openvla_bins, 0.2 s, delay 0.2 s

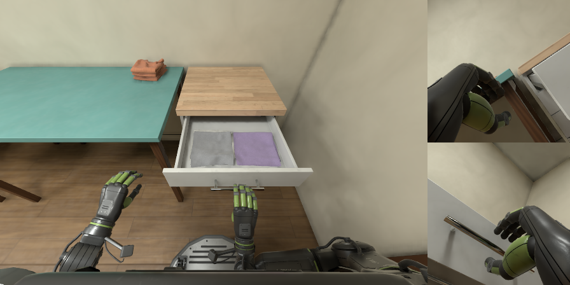R 84 181 523, 1 -64 77, 0 -77 -64, 42, tips 15 18 124, 21 76 125, 4 76 125, -13 76 122, -28 78 109. L -270 140 509, 15 -25 96, -10 96 27, 29, tips 15 -25 124, 21 -69 125, 4 -68 125, -12 -69 122, -27 -71 109. Base. Head 0 48. Camera 1210, 0 -67 -74

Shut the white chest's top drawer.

127 126 131 128 128 128 112 128 128 128 128 128 128 128 128 128 128 128 128 128 128 128 128 128 128 128 128 128 76 128 128 128 128 128 128 128 128 128 128 128 128 128 128 128 128 128 128 128 128
